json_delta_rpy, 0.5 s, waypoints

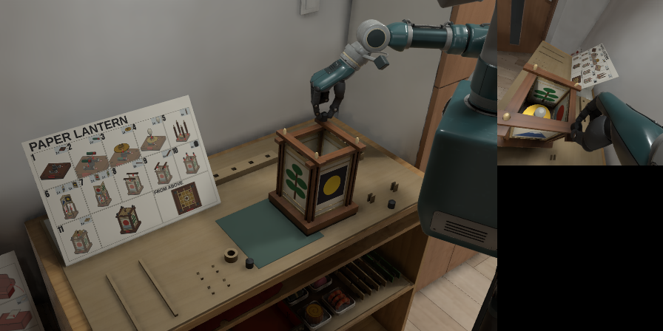R 419 -290 250, 1 4 -100, 75 66 4, 6, tips 15 32 124, 16 60 126, 6 45 63, -10 43 56, -22 41 51. Base. Camera 50 780 881, 39 -71 -58, -88 -48 0

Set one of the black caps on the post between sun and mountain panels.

{"arm": {"position": {"x": 0.1, "y": 0.1, "z": 0.3}, "grip": 0.12, "thumb": {"thumb_x": 0.4, "thumb_y": -4.0, "thumb_z": 0.3}, "index": {"index_x": -0.3, "index_y": 3.0, "index_z": 0.3}, "middle": {"middle_x": 0.0, "middle_y": -0.3, "middle_z": 0.2}, "ring": {"ring_x": -0.1, "ring_y": 0.2, "ring_z": -0.3}, "little": {"little_x": 0.4, "little_y": 0.0, "little_z": 0.0}}}
